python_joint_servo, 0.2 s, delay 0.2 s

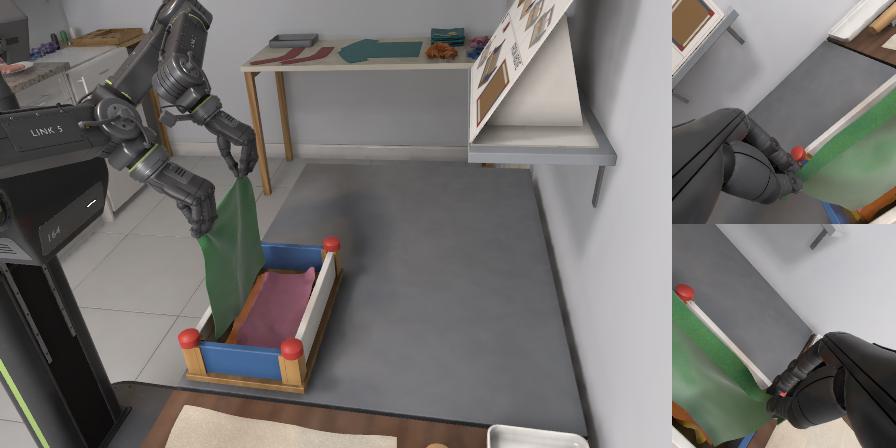R joints 138 41 -116 124 87 -65 75, 460 -100 278, -1 0 -100, 99 14 -1, 0, tips 13 33 104, 19 43 106, 2 40 105, -10 38 102, -23 40 92. L joints 140 37 -117 124 88 -69 87, 453 94 280, 0 0 -100, -100 -2 0, 0, tips 12 -31 105, 18 -42 105, 2 -42 106, -11 -39 103, -23 -39 92. Torso joints 643. Base. Camera 863 -759 713, -22 82 -52, 97 22 -7
right.servo_j([2.404, 0.708, -2.033, 2.160, 1.523, -1.132, 1.312])
right.gripper.move(0.000)
right.move_thumb(0.013, 0.033, 0.104)
right.move_index(0.019, 0.043, 0.106)
right.move_middle(0.002, 0.040, 0.105)
right.move_ring(-0.010, 0.038, 0.102)
right.move_little(-0.023, 0.040, 0.092)
left.servo_j([2.446, 0.638, -2.048, 2.173, 1.530, -1.197, 1.518])
left.gripper.move(0.000)
left.move_thumb(0.012, -0.031, 0.105)
left.move_index(0.018, -0.042, 0.105)
left.move_middle(0.002, -0.042, 0.106)
left.move_ring(-0.011, -0.039, 0.103)
left.move_little(-0.023, -0.039, 0.092)
torso.move(0.643)
base.move(0.000, 0.000, 0.000)

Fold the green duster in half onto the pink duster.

right.servo_j([2.384, 0.700, -2.066, 2.181, 1.470, -1.100, 1.354])
right.move_thumb(0.016, 0.061, 0.090)
right.move_index(0.016, 0.025, 0.097)
right.move_middle(0.004, 0.033, 0.101)
left.servo_j([2.429, 0.622, -2.086, 2.192, 1.481, -1.172, 1.572])
left.move_thumb(0.017, -0.064, 0.088)
left.move_index(0.015, -0.025, 0.097)
left.move_middle(0.004, -0.032, 0.101)
left.move_ring(-0.011, -0.039, 0.102)
left.move_little(-0.023, -0.040, 0.092)
